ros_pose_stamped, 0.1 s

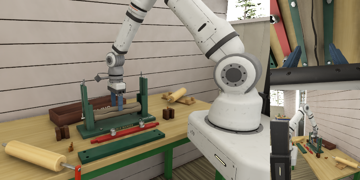R 403 -371 98, 1 -1 -100, 35 -94 1, 66. Base. Camera 449 494 390, -15 -96 -24, -99 16 -2
pose: {position: {x: 0.4030, y: -0.3710, z: 0.0981}, orientation: {x: 0.984, y: 0.179, z: 0.004, w: 0.004}}
gripper: {position: 0.0664}
base: {forward: 0.0000, left: 0.0000, turn_left: 0.000}

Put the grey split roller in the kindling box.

pose: {position: {x: 0.4031, y: -0.3710, z: 0.0769}, orientation: {x: 0.984, y: 0.180, z: 0.004, w: 0.004}}
